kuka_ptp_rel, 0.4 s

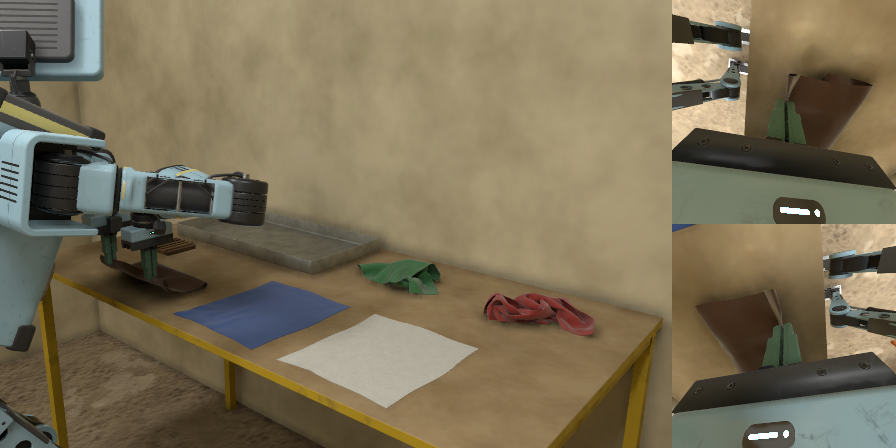R joints 106 31 -94 132 76 -89 11, 328 -90 859, 1 0 -100, -100 0 -1, 2. L joints 107 28 -94 131 78 -88 14, 322 76 863, 0 -1 -100, 100 0 0, 2. Torso joints 405. Base. Camera -471 -1357 1366, 73 63 -26, 65 -76 1

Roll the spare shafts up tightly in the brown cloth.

R: PTP_REL {A1 -1.31, A2 -0.22, A3 -1.21, A4 0.55, A5 -2.09, A6 0.41, A7 1.00}
R: GRIP(2.5)
L: PTP_REL {A1 -1.48, A2 -0.16, A3 -1.39, A4 0.37, A5 -2.37, A6 0.53, A7 0.80}
